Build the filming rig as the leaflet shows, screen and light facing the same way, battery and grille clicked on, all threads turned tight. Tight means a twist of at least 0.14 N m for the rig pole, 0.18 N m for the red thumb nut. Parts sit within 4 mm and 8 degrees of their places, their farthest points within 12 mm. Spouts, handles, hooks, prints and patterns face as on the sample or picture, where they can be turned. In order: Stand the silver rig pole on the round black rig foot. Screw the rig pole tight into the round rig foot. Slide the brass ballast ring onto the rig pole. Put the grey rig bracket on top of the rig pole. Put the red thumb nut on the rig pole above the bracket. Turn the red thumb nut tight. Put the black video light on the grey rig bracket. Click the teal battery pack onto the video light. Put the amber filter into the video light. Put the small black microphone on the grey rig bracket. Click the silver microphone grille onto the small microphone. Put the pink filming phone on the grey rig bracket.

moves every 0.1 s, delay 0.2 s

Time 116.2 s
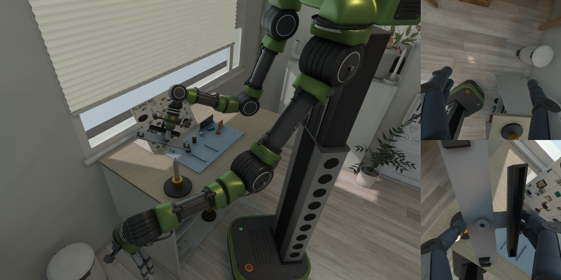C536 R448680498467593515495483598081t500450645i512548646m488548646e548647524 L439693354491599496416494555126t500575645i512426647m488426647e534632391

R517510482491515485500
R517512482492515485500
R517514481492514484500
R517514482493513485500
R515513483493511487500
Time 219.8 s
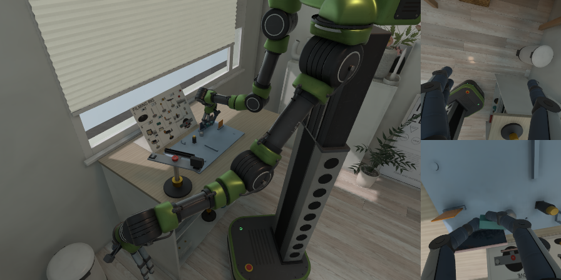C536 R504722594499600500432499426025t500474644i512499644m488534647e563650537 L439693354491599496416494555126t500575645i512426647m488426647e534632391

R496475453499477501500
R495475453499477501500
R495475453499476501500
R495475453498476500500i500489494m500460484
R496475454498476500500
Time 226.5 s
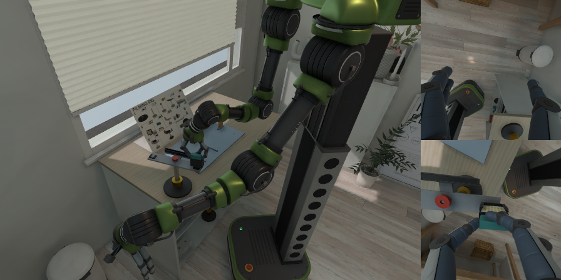C536 R485681467503600500599497486025t500475643i512500645m488534645e563650520 L439693354491599496416494555126t500575645i512426647m488426647e533632390

R501497501
hold
Rt500530486i500483489m500462489
hold
hold
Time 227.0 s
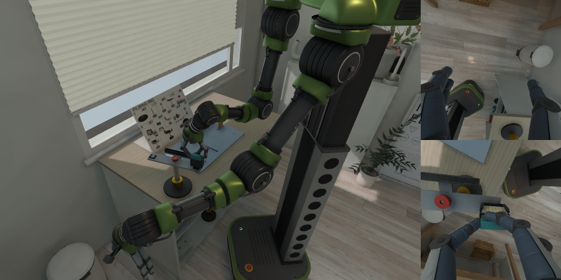C536 R485682467504600500599496486023t500477643i512498643m488536646e563650520 L439693354491600496416494555126t500575645i512426647m488426647e533632390

R502499502t500526489i500486491m500465490
R502499502501500500500t500521492i500490493m500470492
Ri500490494m500470493
Rt500516495i500492496m500477496
R501499501t500505498i500497498m500492499
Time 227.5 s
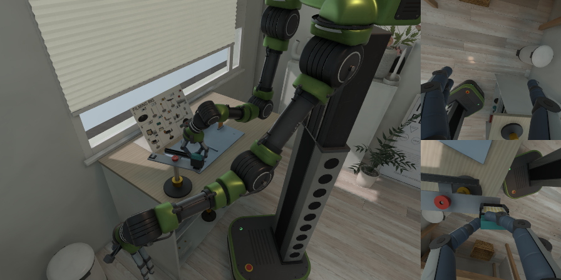C536 R485681467504600500599496486023t500477643i512498643m488536646e563650520 L439693354491600496416494555126t500575645i512426647m488426647e534632390

Rt500499500i500500499m500501500
Rt500498500i500502500m500502500
Rt500497500i500503500m500503500
Rt500497500i500504500m500503500
Rt500486502i500525502m500511500
Rt500485502i500535502m500509500
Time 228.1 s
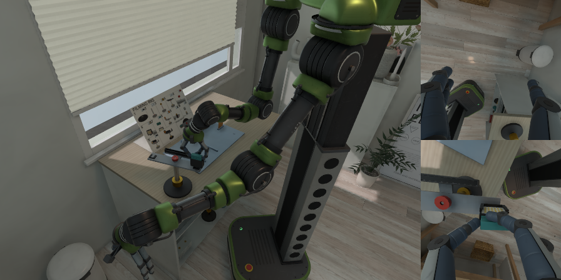C536 R485681467504600501599496486030t500473643i512501643m488539647e563650520 L439693354491600496416494555126t500575645i512426647m488426647e534632391

Rt500489502i500534502m500505500
Rt500497501i500520501m500498500
Rm500495500
Rm500493500
Rm500494500
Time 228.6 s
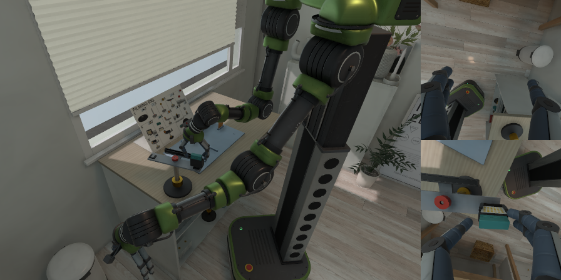C536 R485681467504600501599496486065t500460646i512538646m488545647e563650520 L439693354491599496416494555126t500575645i512426647m488426647e534632391

hold
hold
R503491501
R503483502499501500500
R501476507499503501500
R496476515499506502500t500499500
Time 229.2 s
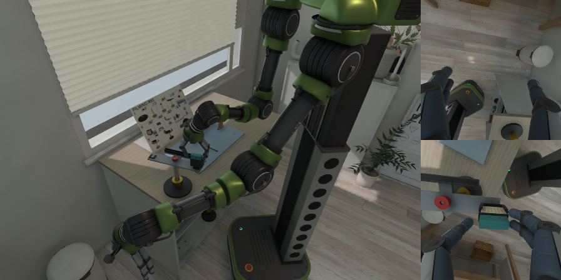C536 R486680467504600501599496486062t500460646i512539646m488540647e563650519 L439693354491600496416494555126t500575645i512426647m488426647e534632391

R486482528499511503500
R477491540499516504500
R473497549499520504500
R473499554499522505500
R479500558499523505500
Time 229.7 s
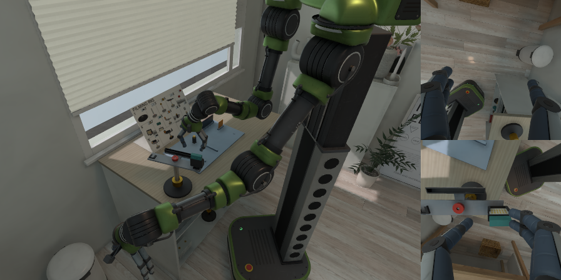C536 R482672475501600499597499474063t500459646i512539646m488540647e562650520 L439693354491599496416494555126t500575645i512426647m488426647e534632391

R487500561500522505500
R498500563500522505500
R506499565500521505500
R512499565499521505500
R515499565499521505500
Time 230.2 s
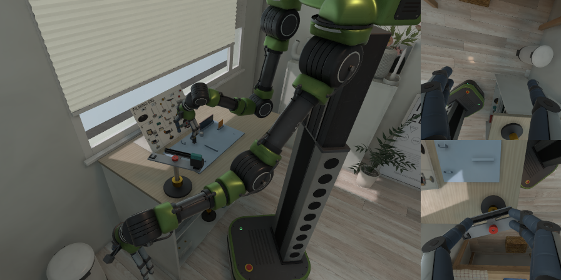C536 R473672501493600498583505444063t500459646i512539646m488540647e565650525 L439693354491600496416494555126t500575645i512426647m488426647e534632390

R516500565500521505500
R516500565500520505500
R516500565500520505500
R517500564500520504500
R517500564500520504500
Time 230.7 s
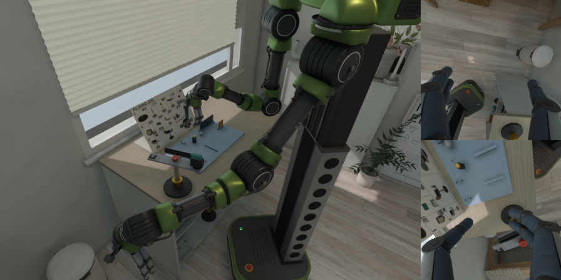C536 R480672529486599500560509420063t500459646i512539646m488540647e578651530 L439693354491599496416494555126t500575645i512426647m488426647e534632390

R516500564500520505500
R516500565499521505500
R516501565499521505500
R517503564500521504500
R518507563500520504500
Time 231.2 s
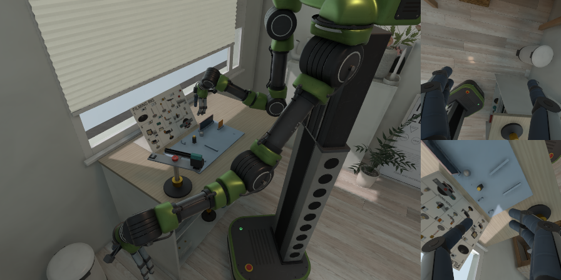C536 R488672561479598504529510405063t500459646i512539646m488540647e585650527 L439693354491599496416494555126t500575645i512426647m488426647e533632390

R521513561500520504500
R523519558500520505500
R526527554500520504500
R528533549500519504500
R530540542499518504500
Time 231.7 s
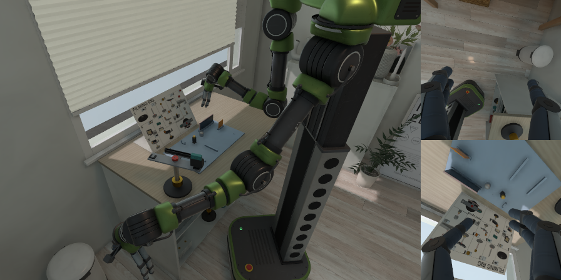C536 R497677588474596510498510401063t500459646i512539646m488540647e583650524 L439693354491599496416494555126t500575645i512426647m488426647e533632390

R531545536500517504500
R532550530500515503500
R532553526500514502500
R531553522500512502500
R530550519500512502500
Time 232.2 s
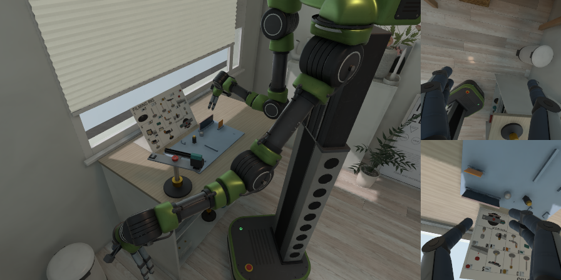C536 R509694604472595516473508404063t500459646i512539646m488540647e584650520 L439693354491599496416494555126t500575645i512426647m488426647e533632390

R526544517500510502500
R522537514500509502500
R517527511500506502500
R512519507500504501500
R507510504
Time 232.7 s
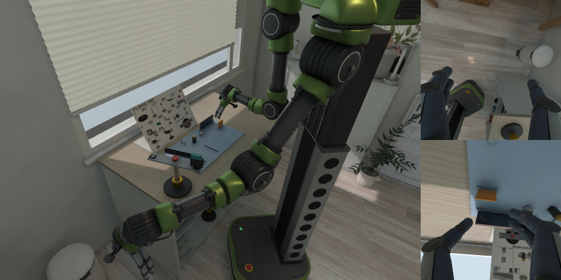C536 R521715612472594520457506410063t500459646i512539646m488540647e582650518 L439693354491599496416494555126t500575645i512426647m488426647e533632390

R503504502500501500500
hold
hold
hold
R500507500500500499500
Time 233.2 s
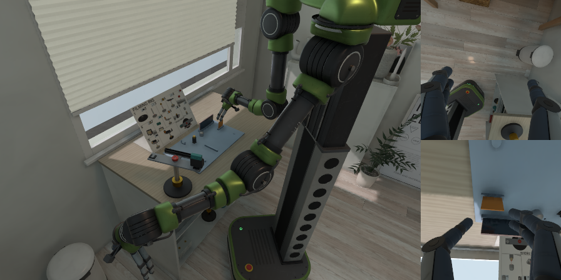C536 R524720614472594521454506411063t500459646i512539646m488540647e581650519 L439693354491599496416494555126t500575645i512426647m488426647e533632390

R500515501
R500521501
R500523500
R501521500
R501518500
R501511500
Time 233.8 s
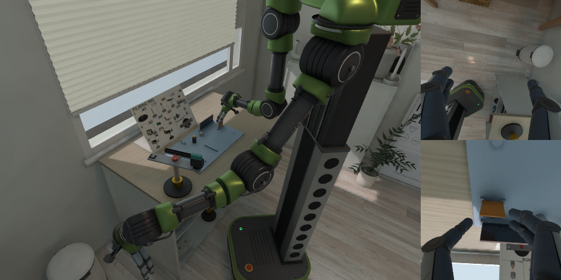C536 R524726614473594521454506411063t500459646i512539646m488540647e580650521 L439693354491599496416494555126t500575645i512426647m488426647e533632390

hold
hold
Rt500504500i500496500m500496500
Rt500505500i500495500m500495500
Rt500505500i500495500m500495500
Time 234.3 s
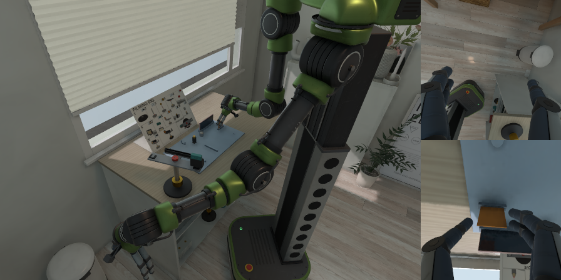C536 R524731614473594521454506411063t500459646i512539646m488540647e579650522 L439693354491599496416494555126t500575645i512426647m488426647e533632390

Rt500505500i500495500m500495500
Rt500505500i500495500m500495500
Rt500505500i500495500m500494500
Rt500505500i500495500m500499500
Rt500500499i500495500
